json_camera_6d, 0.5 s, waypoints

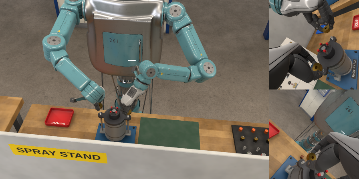R -162 71 1277, 0 70 72, 9 -71 70, 11, tips 15 28 124, 16 65 125, 7 45 63. L -28 98 1283, -1 70 71, 70 -51 51, 10, tips 15 -29 124, 15 -64 125, 7 -45 63. Base. Camera 1190, 1 -70 -71
{"right": {"position": [-0.162, 0.071, 1.277], "rotation": [-0.996, -0.060, 0.065, 0.088, -0.713, 0.695], "gripper": 0.011, "thumb": [0.015, 0.028, 0.124], "index": [0.016, 0.065, 0.125], "middle": [0.007, 0.045, 0.063]}, "left": {"position": [-0.028, 0.098, 1.283], "rotation": [-0.716, -0.501, 0.486, 0.698, -0.506, 0.506], "gripper": 0.010, "thumb": [0.015, -0.029, 0.124], "index": [0.015, -0.064, 0.125], "middle": [0.007, -0.045, 0.063]}, "base": [0.000, 0.000, 0.000]}

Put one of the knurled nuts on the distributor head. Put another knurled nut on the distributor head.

{"right": {"position": [-0.160, 0.087, 1.292], "rotation": [-0.998, -0.050, 0.048, 0.070, -0.710, 0.701], "gripper": 0.000, "thumb": [0.017, 0.044, 0.120], "index": [0.018, 0.050, 0.120], "middle": [0.007, 0.044, 0.063]}, "left": {"position": [-0.028, 0.099, 1.283], "rotation": [-0.716, -0.501, 0.487, 0.698, -0.504, 0.508], "gripper": 0.000, "thumb": [0.016, -0.044, 0.119], "index": [0.018, -0.049, 0.120], "middle": [0.007, -0.045, 0.063]}, "base": [0.000, 0.000, 0.000]}
